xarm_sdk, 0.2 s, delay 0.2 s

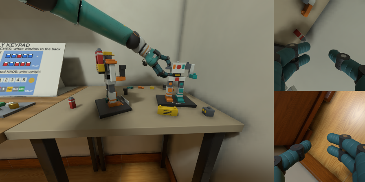R -127 -243 275, -62 -1 -78, 52 74 -42, 25, tips 0 -22 145, 12 21 147, -12 21 147. L 692 -2 900, 32 -75 -58, 67 -25 70, 30, tips 0 24 145, 12 -23 146, -12 -23 147. Base. Head 16 17. Camera 183 26 939, 92 27 -29, 28 -96 0
right.set_servo_cartesian([-127.2, -242.7, 275.2, -151.6, -27.4, 131.1])
right.set_gripper_position(171)
right.move_thumb(0.0, -22.0, 145.5)
right.move_index(11.5, 20.5, 146.6)
right.move_middle(-11.5, 20.5, 146.5)
left.set_servo_cartesian([691.9, -1.7, 899.7, 129.8, 25.0, 42.7])
left.set_gripper_position(202)
left.move_thumb(0.0, 24.0, 145.2)
left.move_index(11.5, -22.6, 146.2)
left.move_middle(-11.5, -23.4, 146.9)
base.move(0.0, 0.0, 0.0)
head.move(16.2, 17.1)

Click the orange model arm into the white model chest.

right.set_servo_cartesian([-127.1, -242.8, 275.0, -151.6, -27.4, 131.1])
right.set_gripper_position(173)
right.move_thumb(0.0, -21.4, 145.9)
right.move_index(11.5, 20.6, 147.0)
right.move_middle(-11.5, 20.6, 147.0)
left.set_servo_cartesian([724.1, 10.6, 873.4, 160.0, 48.3, 89.7])
left.set_gripper_position(203)
left.move_thumb(0.0, 24.4, 145.0)
left.move_index(11.5, -22.7, 146.2)
left.move_middle(-11.5, -23.3, 147.0)
base.move(-0.1, 0.1, 0.0)
head.move(16.2, 17.2)
